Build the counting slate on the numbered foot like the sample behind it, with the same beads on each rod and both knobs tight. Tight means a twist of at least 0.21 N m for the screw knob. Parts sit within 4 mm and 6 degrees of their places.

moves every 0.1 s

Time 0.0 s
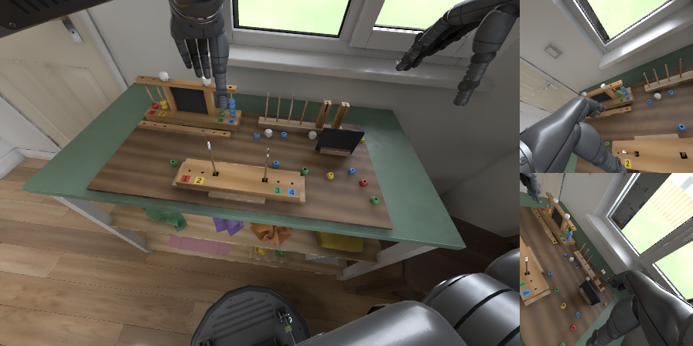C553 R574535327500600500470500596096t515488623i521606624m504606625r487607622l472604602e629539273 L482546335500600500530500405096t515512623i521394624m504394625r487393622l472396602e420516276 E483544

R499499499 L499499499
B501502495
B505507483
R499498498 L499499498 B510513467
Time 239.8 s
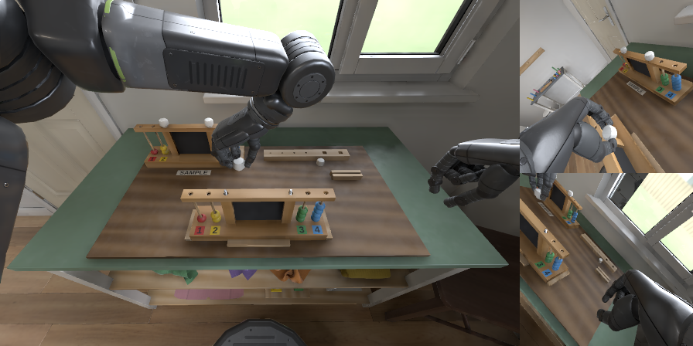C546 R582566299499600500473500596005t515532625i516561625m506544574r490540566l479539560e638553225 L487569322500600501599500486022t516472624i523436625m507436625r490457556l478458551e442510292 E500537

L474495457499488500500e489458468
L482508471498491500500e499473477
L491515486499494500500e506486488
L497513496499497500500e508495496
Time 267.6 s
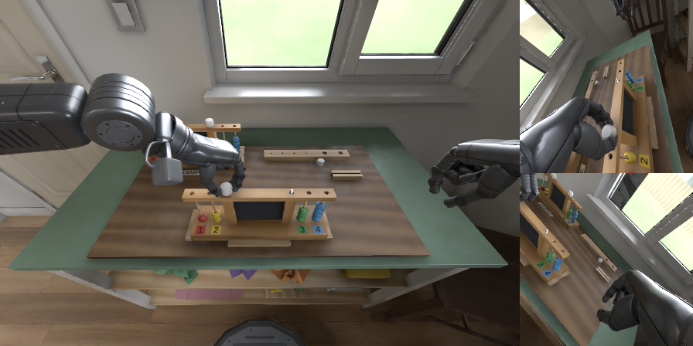C546 R583566299499600500473499596005t515532625i516561625m506544574r490540566l479539560e638553225 L482578312499600500416499445020t516471625i524436625m506436625r490458557l478459552e388523274 E500537

L500499500500548500500e500557524
L500499500500554500500
L500499500500559500500
L500499499500560500500
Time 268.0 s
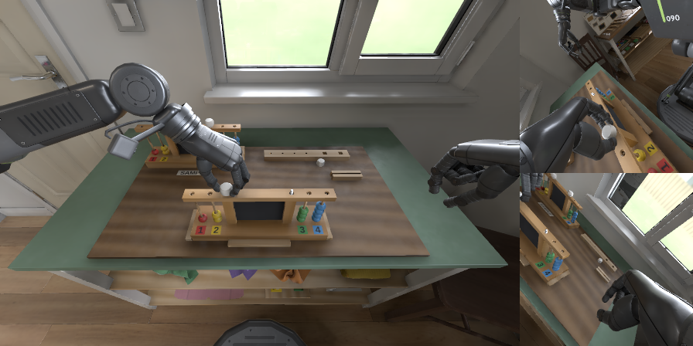C546 R583567299500600500473499596005t515532625i516561625m506544574r490540566l479539560e639553225 L482578312499600500402499522020t516470625i524436625m506436625r490457556l478458551e391541284 E500537

L500499499500561500500
L500499499499560500500e545507531
L500499499500560501500e548497528
L500499499500560501500
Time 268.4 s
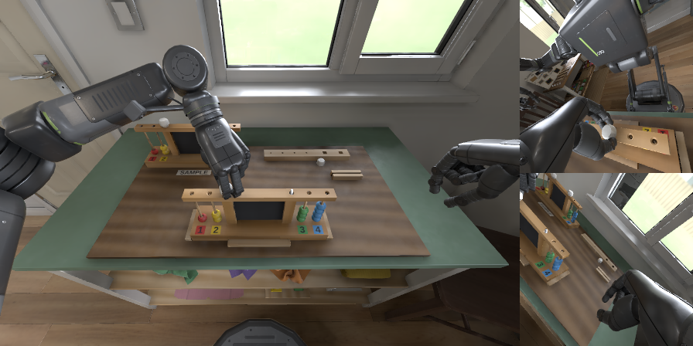C547 R583566299500600500473500596005t515532625i516561625m506544574r490540566l479539560e638552225 L482578312501600500448500586020t516470625i524436625m506436625r490457556l478458551e407544295 E500537

L500499498500561501500e549486519
L500499498500561501500e545470511
L500498498501548502500e536465505
L500498498501526502500
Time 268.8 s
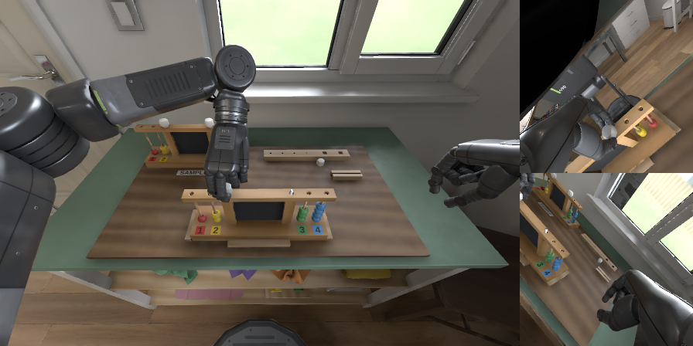C547 R583566299499600500473500596005t515532625i516561625m506544574r490540566l479539560e638553225 L482578312501600500516500599020t517470625i524436625m506436625r490457556l478458551e423536300 E500537

L499499498500509502500
L499499499500502501500
hold
hold
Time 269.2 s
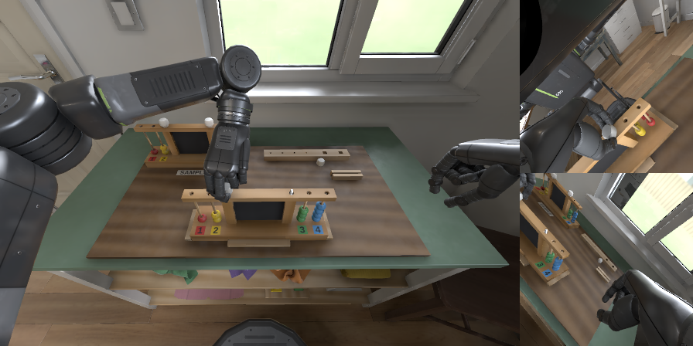C547 R583566299500600500473499596005t515532625i516561625m506544574r490540566l479539560e638553225 L482578312501600500520500598020t516470625i524436625m506436625r490457556l478458551e424535300 E500537

L499498499501499501500t499486496i499507498m500506498e502493499
Lt499495499i500502499m500502499e501491498
L499498499501498500500t500501500i500499500m500499500e499490497
L499499499500498500500t500501500i500499500m500499500e501491498
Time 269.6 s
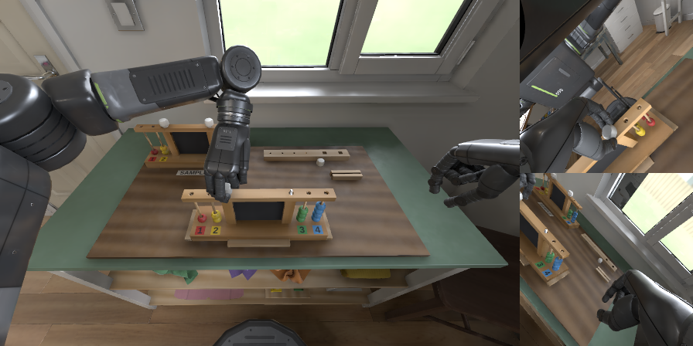C547 R583566299499600500473499596005t515532625i516561625m506544574r490540566l479539560e638553225 L482578312500600501518500598023t516472625i525435626m506434625r490457556l478458551e424532299 E500537

L499499499500498500500t500502500i500498500m500498500
L499499499500494500500t500502500i500498500m500498500
L499499499500476500500t500506500i499494500m500495500r500501502l500501501
L498499499500456500500t499506500m500495500r500503503l500500503
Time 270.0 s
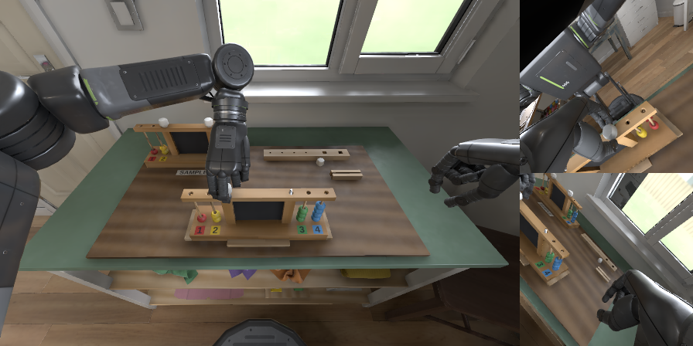C547 R582566299499600500473499596005t515532625i516561625m506544574r490540566l479539560e638553225 L482578312499600500496500600030t516476625i524430626m506431626r490458557l478459552e422531298 E500537

L498499499500445500500r500502506l500501503
L498499498500441500500r500501504l501502504e454497479
L499499498501440500500r500500503l501502505
L499498499501441499500t499500500r500499504l500500503e455491471
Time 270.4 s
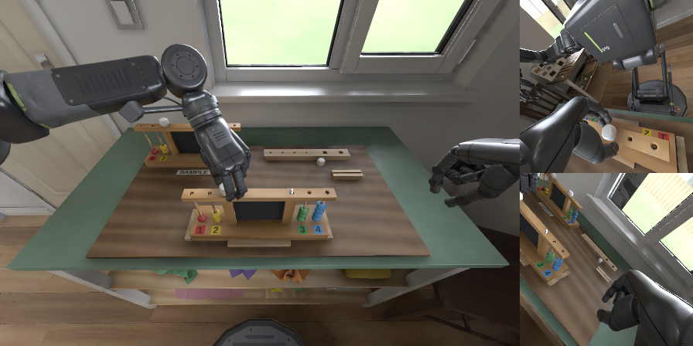C547 R583566299500600500473500596005t515532625i516561625m506544574r490540566l479539560e638552225 L482577312498600500433499574036t516479625i524428626m506428626r490460561l478461556e405530291 E500537

L499499499501441499500l500500503
L499499499501442499500e467481466
L499500499500444499500r500500502
L499498499501446499500l501500501e485467467
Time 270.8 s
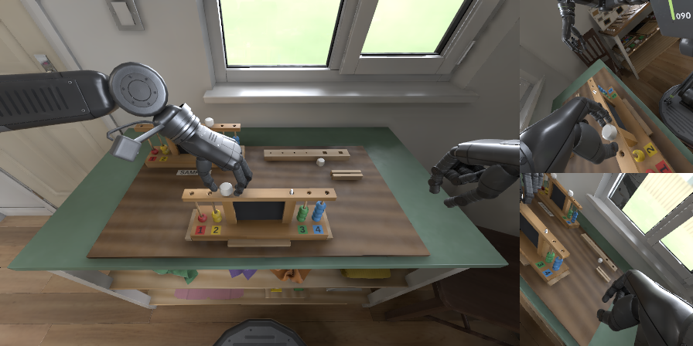C547 R583566299499600500473500596005t515532625i516561625m506544574r490540566l479539560e638553225 L482578312499600499400499496036t515479625i524428626m506428626r490459565l478461559e392524278 E500537

L499498498501451499500r500501501
L499498498501456499500e506456473
L499499499500459499500
L499499499500461500500
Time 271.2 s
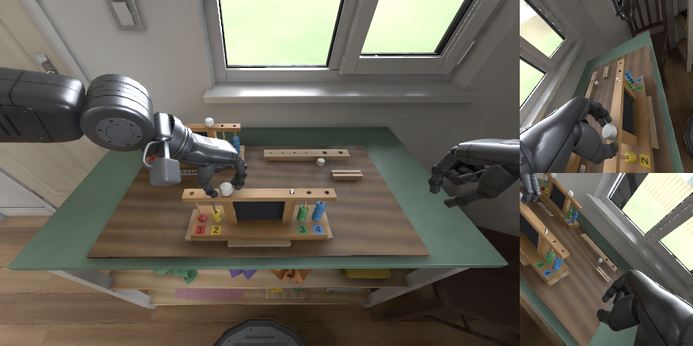C546 R583566299499600500473499596005t515532625i516561625m506544574r490540566l479539560e638553225 L482578312500600500420500440036t515479625i524428626m506428626r490460566l479461560e393508268 E500537

L500499499500462500500e524467489
L500499500500463500500e518484500
L500499500500459500500e515498513
L499499501500453500500e521501522
